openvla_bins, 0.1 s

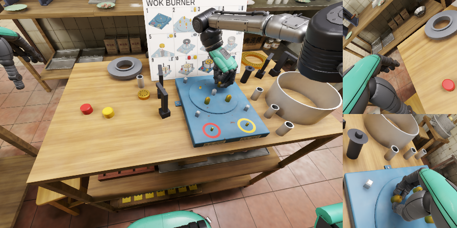R 192 -125 576, -3 64 77, 80 48 -36, 12, tips 14 34 124, 24 61 125, 6 59 125, -10 43 56, -22 42 51. L -380 -117 392, -2 63 78, 18 77 -61, 96, tips 15 12 123, 21 -106 124, 4 -106 125, -13 -107 122, -28 -104 102. Base. Head -10 42. Camera 422, 3 -63 -78

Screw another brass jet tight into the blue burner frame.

127 128 128 128 123 121 39 128 127 128 128 129 128 128 129 128 128 128 128 128 128 128 128 128 128 128 128 128 255 128 128 128 128 128 128 128 128 128 128 128 128 128 128 128 128 128 128 128 128
